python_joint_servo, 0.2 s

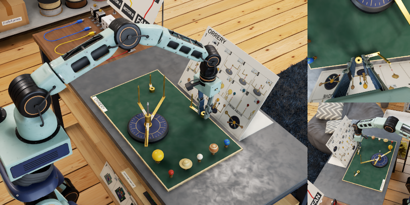R joints 1 66 -19 58 20 59 -27, 673 -114 49, 0 -1 -100, -12 99 -1, 23. Torso joints 410. Base. Camera -186 -1033 1242, 41 61 -68, 84 -55 1
arm.servo_j([0.013, 1.148, -0.335, 1.018, 0.350, 1.022, -0.463])
arm.gripper.move(0.023)
torso.move(0.410)
base.move(0.000, 0.000, 0.000)

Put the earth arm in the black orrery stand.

arm.servo_j([0.017, 1.067, -0.317, 1.047, 0.308, 1.064, -0.572])
arm.gripper.move(0.000)
